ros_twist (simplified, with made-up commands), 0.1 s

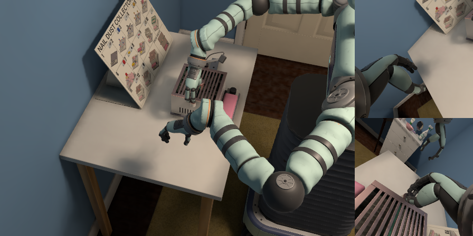R 514 89 131, -3 5 -100, 16 99 4, 8, tips 14 28 104, 21 48 105, 5 48 105. L 511 305 169, -1 0 -100, -100 -2 1, 45, tips 13 -11 105, 20 -68 106, 6 -68 105. Base. Camera 324 983 1166, 16 -60 -78, -96 -27 1

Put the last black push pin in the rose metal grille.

right_twist: {linear: {x: 0.000, y: 0.000, z: 0.000}, angular: {x: 0.00, y: 0.00, z: 0.00}}
right_gripper: {position: 0.012}
right_thumb: {thumb_x: 0.000, thumb_y: -0.019, thumb_z: 0.001}
right_index: {index_x: 0.000, index_y: 0.017, index_z: 0.000}
right_middle: {middle_x: 0.000, middle_y: 0.017, middle_z: 0.000}
left_twist: {linear: {x: 0.000, y: 0.000, z: 0.000}, angular: {x: 0.00, y: 0.00, z: 0.00}}
left_gripper: {position: 0.045}
left_thumb: {thumb_x: 0.000, thumb_y: 0.000, thumb_z: 0.000}
left_index: {index_x: 0.000, index_y: 0.000, index_z: 0.000}
left_middle: {middle_x: 0.000, middle_y: 0.000, middle_z: 0.000}
cmd_vel: {linear: {x: 0.000, y: 0.000}, angular: {z: 0.00}}
